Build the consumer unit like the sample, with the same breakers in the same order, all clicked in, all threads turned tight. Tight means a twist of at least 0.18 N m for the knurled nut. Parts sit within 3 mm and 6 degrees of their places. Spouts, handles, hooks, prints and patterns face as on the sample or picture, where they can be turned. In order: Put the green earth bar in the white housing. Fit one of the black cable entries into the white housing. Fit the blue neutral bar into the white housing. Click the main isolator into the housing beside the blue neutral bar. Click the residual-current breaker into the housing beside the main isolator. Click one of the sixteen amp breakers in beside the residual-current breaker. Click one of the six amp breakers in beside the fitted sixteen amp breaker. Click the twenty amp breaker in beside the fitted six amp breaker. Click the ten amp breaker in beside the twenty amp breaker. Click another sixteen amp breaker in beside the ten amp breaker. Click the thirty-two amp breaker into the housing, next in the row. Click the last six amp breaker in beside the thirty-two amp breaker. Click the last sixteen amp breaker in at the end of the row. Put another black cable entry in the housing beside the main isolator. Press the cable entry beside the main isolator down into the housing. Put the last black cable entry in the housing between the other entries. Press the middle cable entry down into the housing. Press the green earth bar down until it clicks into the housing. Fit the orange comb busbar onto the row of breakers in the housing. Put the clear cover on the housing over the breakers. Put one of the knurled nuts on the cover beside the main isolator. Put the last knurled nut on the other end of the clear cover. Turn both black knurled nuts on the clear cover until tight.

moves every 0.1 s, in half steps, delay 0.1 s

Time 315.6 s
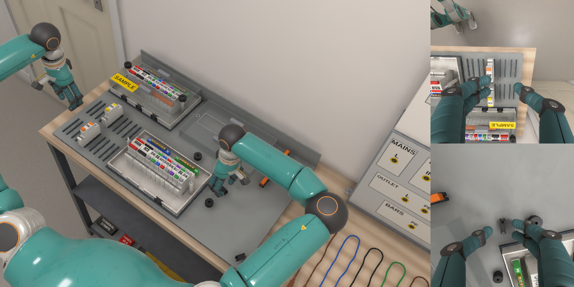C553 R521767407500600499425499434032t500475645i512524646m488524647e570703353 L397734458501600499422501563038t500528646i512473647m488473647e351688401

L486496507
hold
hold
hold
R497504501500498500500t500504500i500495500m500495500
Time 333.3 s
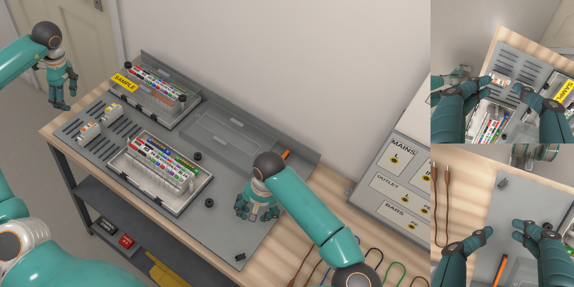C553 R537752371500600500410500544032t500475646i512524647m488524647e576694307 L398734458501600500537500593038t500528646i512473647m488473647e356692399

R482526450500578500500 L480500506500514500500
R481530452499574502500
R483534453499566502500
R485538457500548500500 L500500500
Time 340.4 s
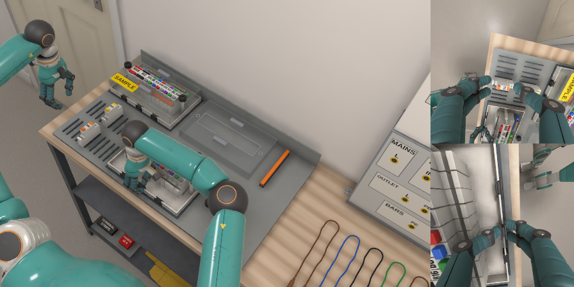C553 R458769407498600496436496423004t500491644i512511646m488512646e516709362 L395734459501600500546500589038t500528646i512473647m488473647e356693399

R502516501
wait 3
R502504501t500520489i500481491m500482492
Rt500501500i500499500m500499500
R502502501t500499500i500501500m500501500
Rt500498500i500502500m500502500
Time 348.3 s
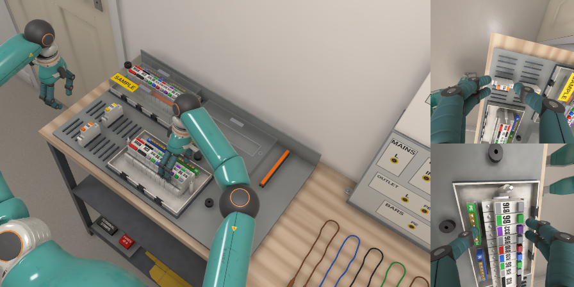C553 R484760417488598483442479421080t500451645i512548647m488547647e523710361 L395734459501600500546500589038t500528646i512473647m488473647e356693399

R499520497
R498520499
R498524499
R499528497
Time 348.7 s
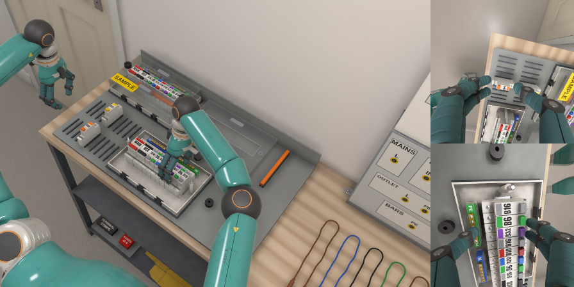C553 R484762417489598484441481421079t500452645i512548647m488547647e524711360 L395734459501600500546500589038t500528646i512473647m488473647e356693399

hold
R499526497
Rt500498502
R499524497
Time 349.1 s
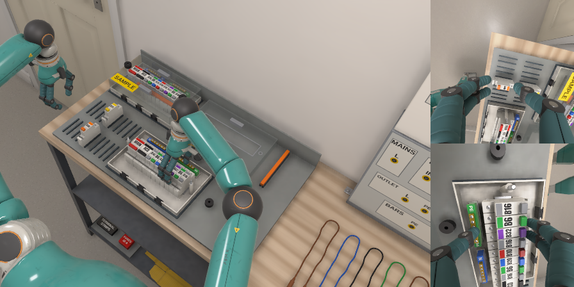C553 R484763417490598486441482421078t500452644i512548647m488547647e525711360 L395734459501600500546500589038t500528646i512473647m488473647e356693399

R499518497t500497502
R501510498
R501500498t500497501
R501494498
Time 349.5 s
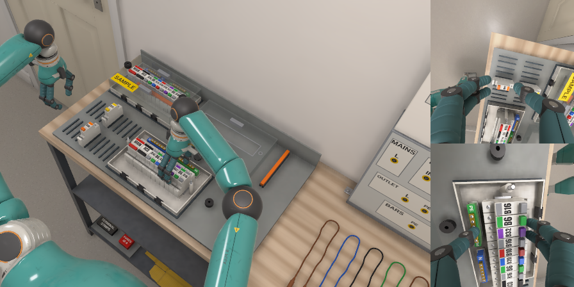C553 R484762417489598485441482421079t500452646i512548647m488547647e524711360 L395734459501600500546500589038t500528646i512473647m488473647e356693399

R500488500t500497500
R500486500t500499500
R500490500t500501499
hold
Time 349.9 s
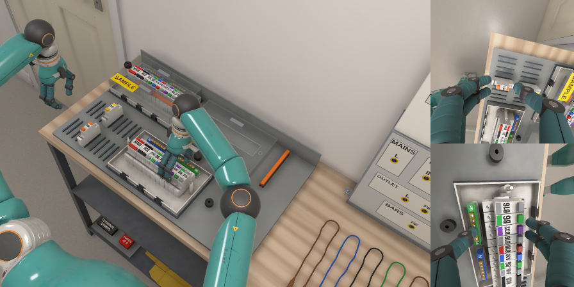C553 R484760417488598483442479422081t500449646i512548647m488547647e523710361 L395734459501600500546500589038t500528646i512473647m488473647e356693399

hold
hold
hold
R498504499499500502500
R498514499
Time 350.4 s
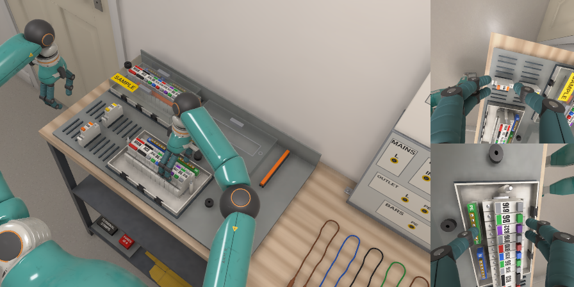C553 R484760417487598482442478422080t500451645i512548647m488547647e523710361 L395734459501600500546500589038t500528646i512473647m488473647e356693399

R499522497e503506502
R499524497e504502500
R499524497e503510502
R499530497e502518504
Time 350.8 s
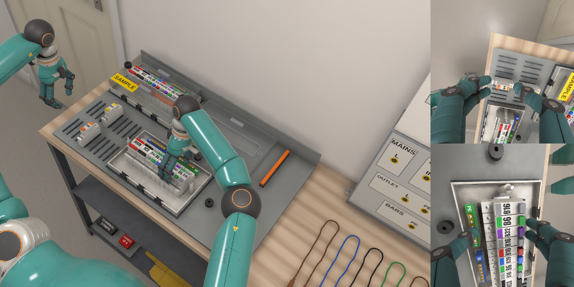C553 R484762417488598484442480421080t500451645i512548647m488547647e524710360 L395734459501600500546500589038t500528646i512473647m488473647e355692399

R499534497t500500501
hold
hold
Rt500498502
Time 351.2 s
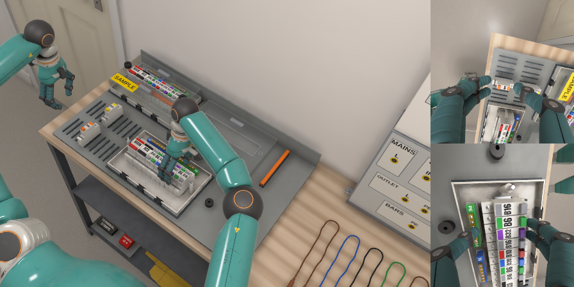C553 R484763417489598486441482421078t500452644i512548647m488547647e525710360 L395734459501600500546500589038t500528646i512473647m488473647e355692399

R499528497
R499518497
R499508497t500497502
R500498500
R502490501t500497501
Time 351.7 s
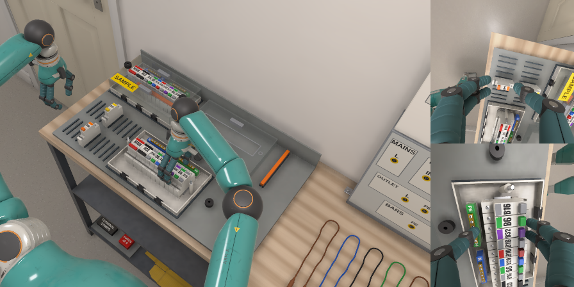C553 R484762417489598484441481421079t500452646i512548647m488547647e524710360 L395734459501600500546500589038t500528646i512473647m488473647e355693399

R502486501
R500484500t500500499
Rt500501499
hold
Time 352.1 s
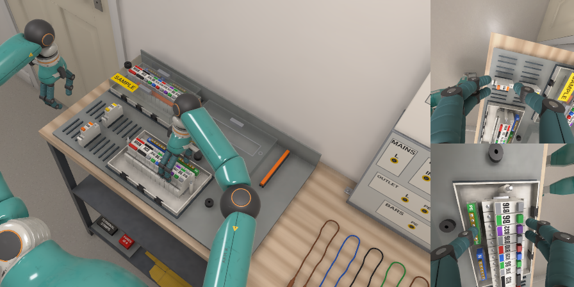C553 R484759417487598482442478422081t500450646i512548647m488547647e523710361 L395734459501600500546500589038t500528646i512473647m488473647e355692399

R500500500
hold
hold
R504488498
R512476493
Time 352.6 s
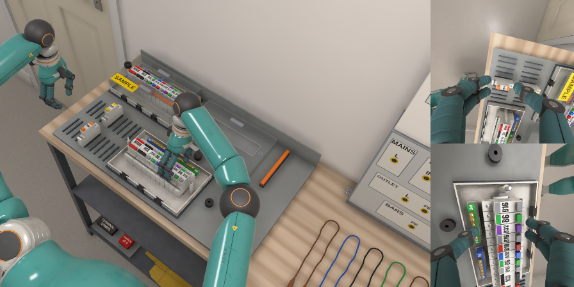C553 R484758417487597482442478422080t500450646i512548647m488547647e523709360 L395734459501600500546500589038t500528646i512473647m488473647e355692399

R534466481504500498500
R557458468506500494500
R577454454510500492500e590462456
R591452447511500490500e597458441
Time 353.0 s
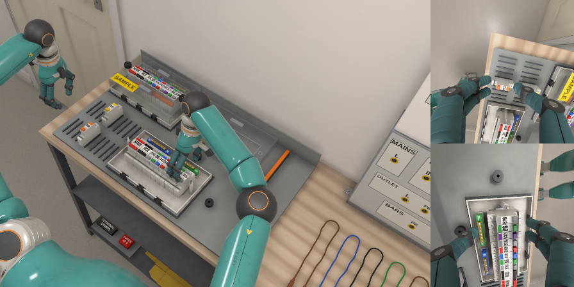C553 R495749410491599487441484421080t500450646i512548647m488547647e537703354 L395734459501600499546500589038t500528646i512473647m488473647e355692399

R596452443512500489500
R593454444514500490500
R585460450510500492500
R571468460506500494500e551484447
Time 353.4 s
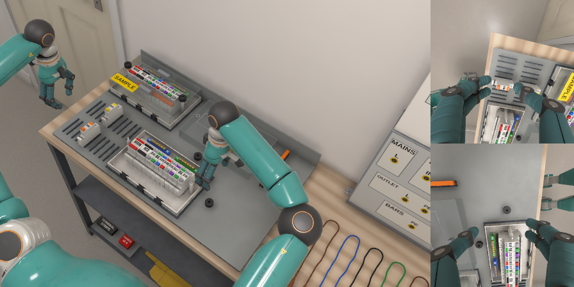C553 R516739398498600497440496420080t500450646i512548647m488547647e557697339 L395734459501600500546500589038t500528646i512473647m488473647e355693399

R549478472e532484461
R530486483
R513496494498500499500
hold
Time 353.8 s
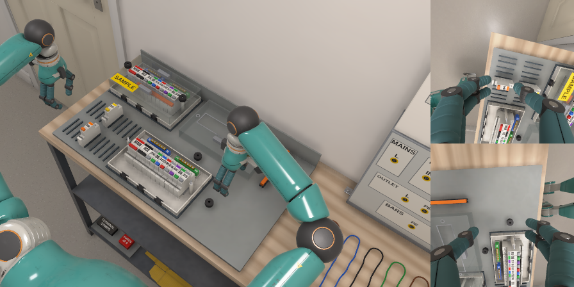C553 R524736394499600498440498420080t500450646i512548647m488547647e561695334 L395734459501600500546500589038t500528646i512473647m488473647e355692399

R500500500
hold
B501500499
B509503489
B522509472
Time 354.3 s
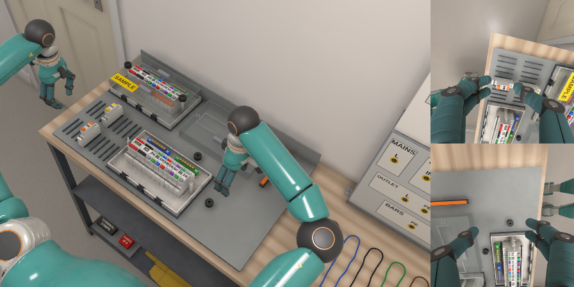C553 R524736394500600498440498420080t500450646i512548647m488547647e561695334 L396734459501600500547500588038t500528646i512473647m488473647e356692399

R503504507500500500500 L503504507499502502500 B535513456
B543515447
B542515449
B533512459
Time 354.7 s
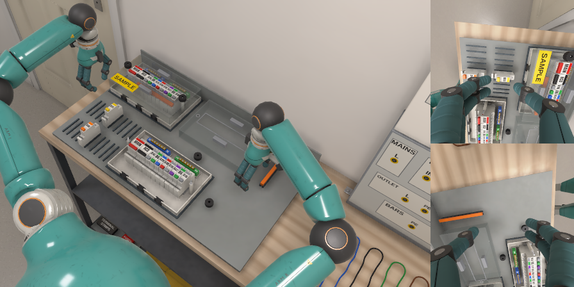C553 R543736400499600498428498430080t500450646i512548647m488547647e571695333 L426734484500600499561501580038t500528646i512473647m488473647e378692430

B518507477
hold
hold
R498496496 L498498496
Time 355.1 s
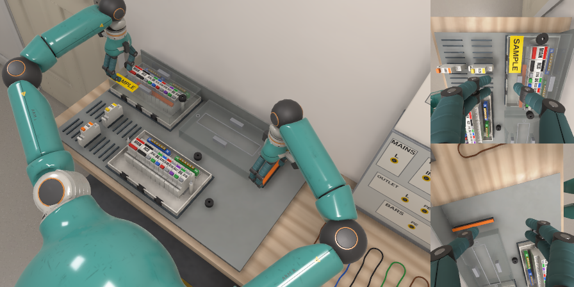C553 R548736400499600498426499433080t500450646i512548647m488547647e573695333 L434734489500600499564501577038t500528646i512473647m488473647e384692438

hold
hold
hold
hold
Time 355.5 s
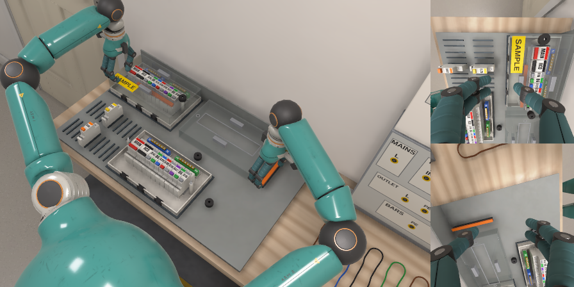C553 R548736400499600498426499433080t500450646i512548647m488547647e573695333 L435734489500600499564501577038t500528646i512473647m488473647e384692437

L510502495t500503500i500496500m500497500
L525506490t500512500i500488500m500489500
L550510482t500520500i500480500m500481500
L570512473t500525500i500475500m500475500
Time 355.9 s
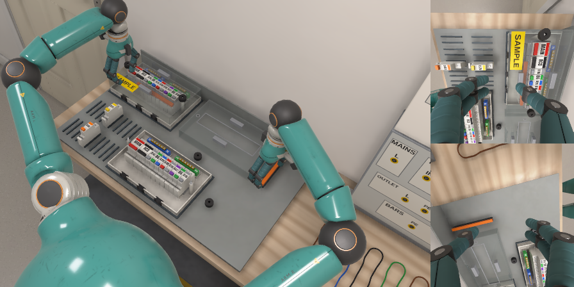C553 R548736400500600498426499433080t500450646i512548647m488547647e573695333 L440735487500600499564500577059t500539646i512463647m488463647e386692438

L591516466500498500500t500526499i500473499m500473499
L603520462t500527499i500476500m500475500
L609522461500498500500t500518499i500481499m500481499e568482513
L609520461t500510499e574480510
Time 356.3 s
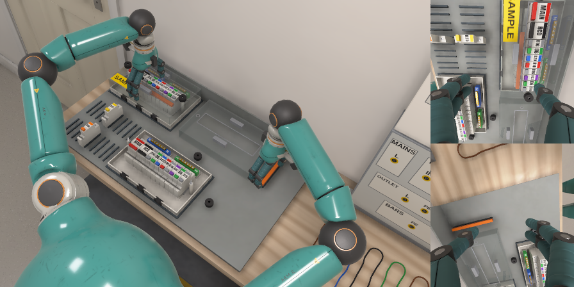C553 R548736400500600498426499433080t500450646i512548647m488547647e573695333 L462739479499600500563501578122t500571646i512432647m488431647e399689442

L610518459500498500500
L608520458499496497500t500501500i500499500
L607522460499496497500
L609522461
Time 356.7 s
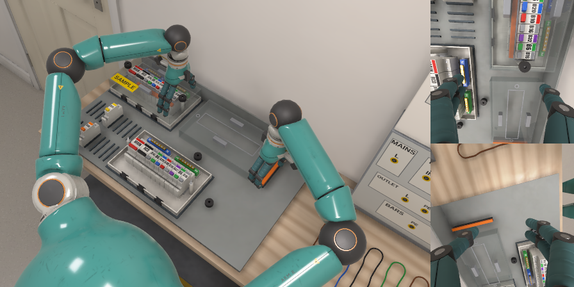C553 R548736400500600498426499433080t500450646i512548647m488547647e573695333 L486744470500600500561501579126t500574645i512427646m488428647e418687443

L610522459500498500500e598500492
L610520459e600502486
L603520462501498498500e595508482
L594526465
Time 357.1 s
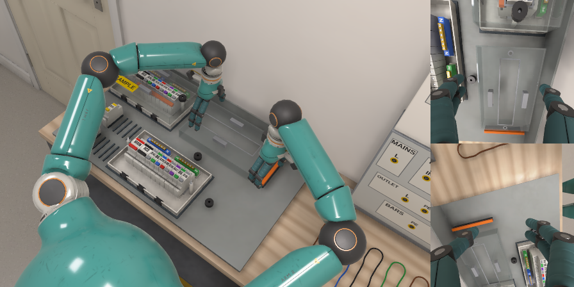C553 R548736400500600498426499433080t500450646i512548647m488547647e573695333 L511748461500600500560501580126t500574645i512427646m488428647e440688441

L572532473500498500500
L550532482
L523530491
L506524499
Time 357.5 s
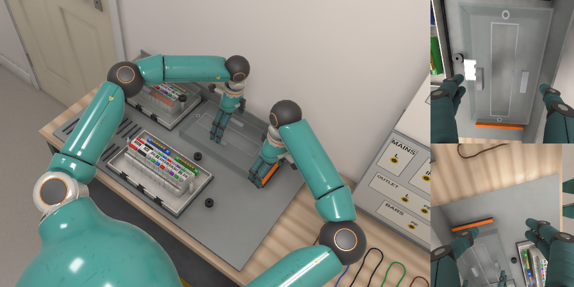C553 R548736400499600498426499433080t500450646i512548647m488547647e573695333 L522755457499600499559501581126t500574645i512427646m488428647e451692438

L500516500
hold
L500500500
hold
hold
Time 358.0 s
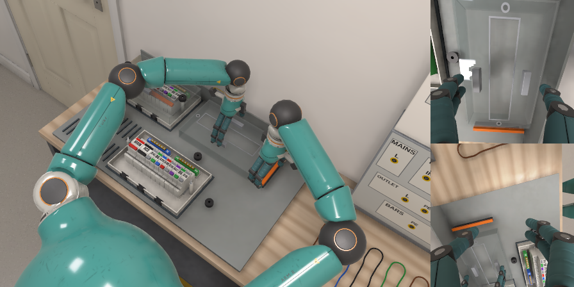C553 R548736400499600498426499433080t500450646i512548647m488547647e573695333 L522757457499600500559501581126t500574645i512427646m488428647e451693439

L498504499t500495500i500505500m500505500
L498510499
L498518499t500495500i500505500m500505500
L498522499t500496500i500505500m500505500
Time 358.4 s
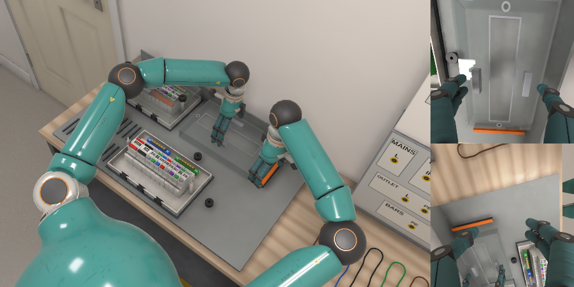C553 R548736400499600498426499433080t500450646i512548647m488547647e573695333 L522759457500600500559501581119t500569646i512433647m488433647e451694439

L498520499i500505500m500505500
L500514500t500497500i500505500m500504500
L500508500t500497500i500504500m500504500
Lt500497500i500505500m500504500
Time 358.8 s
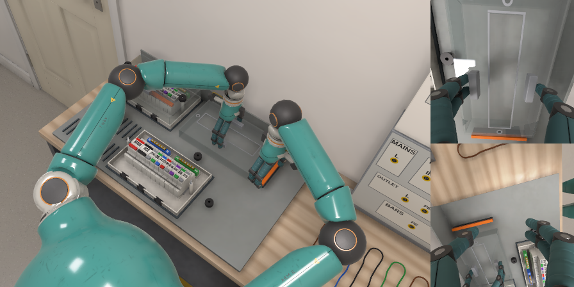C553 R548736400499600498426499433080t500450646i512548647m488547647e573695333 L522762457500600500559501581109t500565646i512439647m488439647e451695440

Lt500497500i500505500m500505500
Lt500483503i500513502m500513502
Lt500463500i500527501m500527501
Lt500447495i500539499m500539499
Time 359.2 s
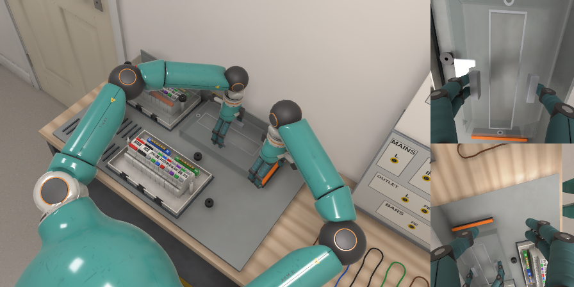C553 R548736400499600498426499433080t500450646i512548647m488547647e573695333 L522762457500600500559501581104t500563646i512441647m488441647e451695440

L500490500i500539498m500539498
L499474502t500447492i500542497m500542497
L499448502501502498500
L493424503
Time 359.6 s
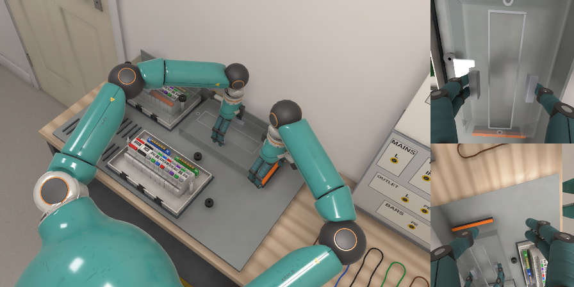C553 R548736400499600498426498433080t500450646i512548647m488547647e573695333 L522757457500600500559500580103t500561646i512441647m488441647e450693439

L481408507
L467408510
L451424516e461462498
L437442524e447470504
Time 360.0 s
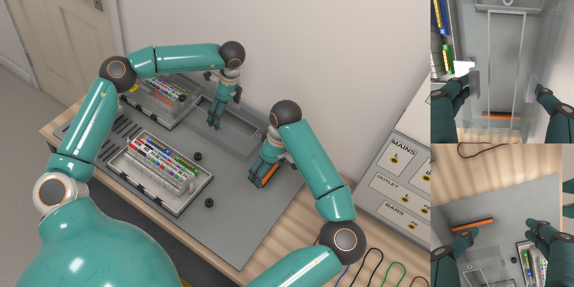C553 R548736400499600498426499433080t500450646i512548647m488547647e573695333 L515738459500600500560500580103t500561646i512441647m488441647e444685438

L425462528e436480511
L421480530499502502500
L436496525
L457512515
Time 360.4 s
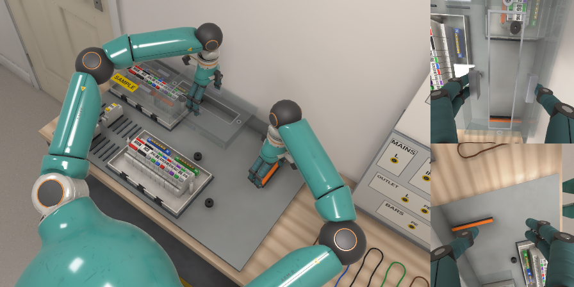C553 R548736400499600498426499433080t500450646i512548647m488547647e573695333 L499733465500600500560500580103t500561646i512441647m488441647e429683440

L480518506
L494520501
L500514500
L500506500
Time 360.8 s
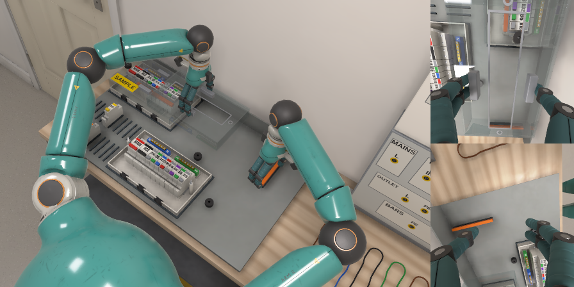C553 R548736400499600498426499433080t500450646i512548647m488547647e573695333 L496738466500600500560500580103t500561646i512441647m488441647e426684442

hold
hold
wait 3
R503506507500504500500t500508500i500492500m500491500
R505512515500510500500t500512500i500488500m500488500
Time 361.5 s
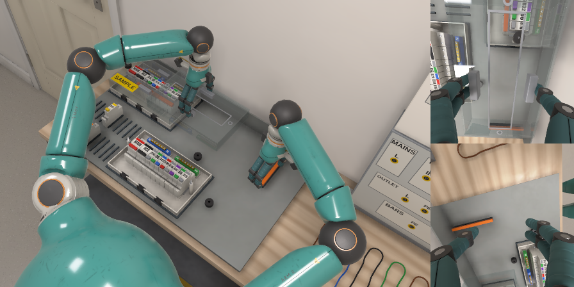C553 R548736400499600498425499434077t500452646i512546647m488546647e573695333 L496738466500600500560501580103t500561646i512441647m488441647e427684442

R505520522500522500500i500488500m500488500
R504524527500536500500t500508500i500488500m500488500
R506528528500550500500t500511500i500488500m500488500
R508530529500562500500t500512500i500489500m500490500
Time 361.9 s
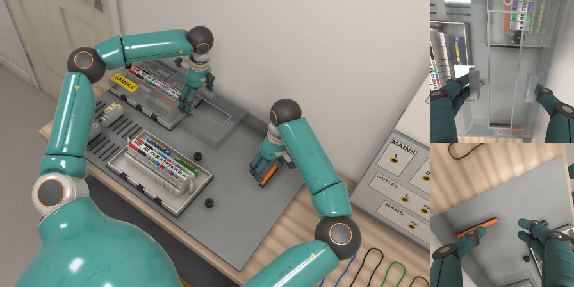C553 R549741406499600498410498456049t500465646i512531647m488530647e571697337 L496738466500600500560501580103t500561646i512441647m488441647e427684442

R508534529500568500500t500506500i500495500m500495500e490506520
R506538528501570498500t500503500i500499500m500499500e491504513
R505540522501572498500t500509497i500493498m500493498
R504542519500572500500t500502499i500499500m500499500
